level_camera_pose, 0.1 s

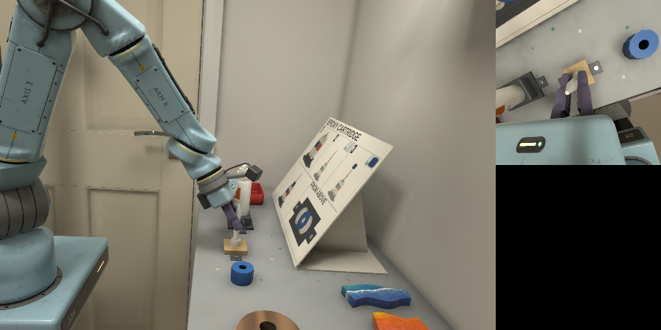R 6 307 663, 55 83 -8, -15 0 -99, 10. Camera 1222, 2 26 97, 100 -9 0
R501577416555583492485500401010

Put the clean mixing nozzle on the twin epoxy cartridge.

R501576416555583492485500401000
